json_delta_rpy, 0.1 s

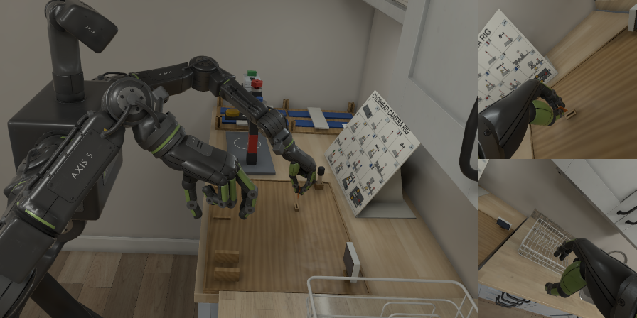R 367 -384 1252, 17 -2 -99, 98 -10 17, 59, tips 15 10 124, 24 84 125, 6 84 125, -10 41 66, -21 39 60. L 606 179 959, -2 0 -100, -100 5 2, 0, tips 15 -41 124, 24 -53 125, 6 -54 125, -9 -41 57, -21 -41 52. Base. Camera 361 -1005 1667, 4 89 -46, 100 -2 5

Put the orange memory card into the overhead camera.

{"right": {"position": {"x": 0.1, "y": -0.4, "z": -0.2}}, "left": {"position": {"x": 2.0, "y": 12.1, "z": 11.9}}}
